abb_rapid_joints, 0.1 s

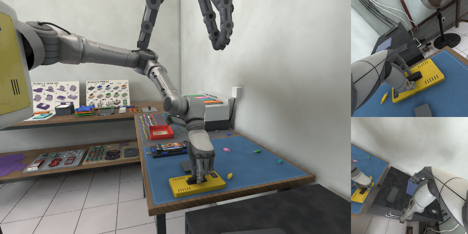R joints 94 52 -54 116 -105 101 -100, 514 -68 408, 0 0 -100, 100 0 0, 104, tips 9 -10 133, 25 112 135, 7 113 135, -11 113 131. L joints 69 57 -94 109 90 -25 -16, 574 127 31, -6 -5 -100, -26 96 -4, 13, tips 15 -30 134, 17 -71 135, 7 -47 80, -11 -44 71. Torso joints 746. Base. Camera 491 -381 364, 4 97 -25, 100 -4 -2
T_ROB_R: MoveAbsJ [94.1,52.5,-53.9,116.3,-104.8,101.2,-100.0], vmax, fine, tool0;
T_ROB_R: g_MoveTo 103.7;
T_ROB_R: Set_thumb [8.8,-10.0,133.1];
T_ROB_R: Set_index [24.9,112.2,134.9];
T_ROB_R: Set_middle [6.5,112.7,135.3];
T_ROB_R: Set_ring [-11.4,113.1,131.3];
T_ROB_L: MoveAbsJ [69.0,56.9,-93.5,108.8,90.2,-25.2,-15.7], vmax, fine, tool0;
T_ROB_L: g_MoveTo 13.2;
T_ROB_L: Set_thumb [15.1,-29.5,134.2];
T_ROB_L: Set_index [16.7,-71.0,135.0];
T_ROB_L: Set_middle [6.9,-46.9,80.4];
T_ROB_L: Set_ring [-10.7,-43.8,71.1];
Set_torso [746.1];
Set_base [0.0,0.0,0.0];

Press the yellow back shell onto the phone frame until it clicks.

T_ROB_L: MoveAbsJ [68.9,56.9,-93.5,108.7,90.2,-25.1,-15.8], vmax, fine, tool0;
T_ROB_L: g_MoveTo 12.3;
T_ROB_L: Set_thumb [15.9,-31.5,134.3];
T_ROB_L: Set_index [16.6,-70.1,135.0];
T_ROB_L: Set_middle [6.0,-46.9,80.0];
T_ROB_L: Set_ring [-10.7,-43.9,71.3];
